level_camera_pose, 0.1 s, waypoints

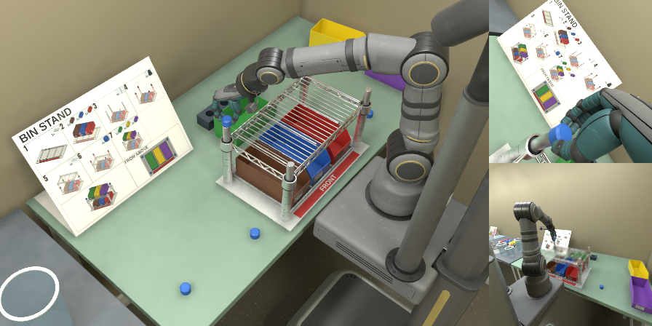R -38 896 956, 0 100 0, -90 0 44, 19, tips 13 23 104, 18 54 105, 4 53 105. Base. Camera 1146, 1 74 67, 100 -1 0
R491724489500600500410500544019t500500500i500500500m500500500 B500500500

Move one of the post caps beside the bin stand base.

R490724489500600500410500544003t504530488i499478491m500489496 B500501500
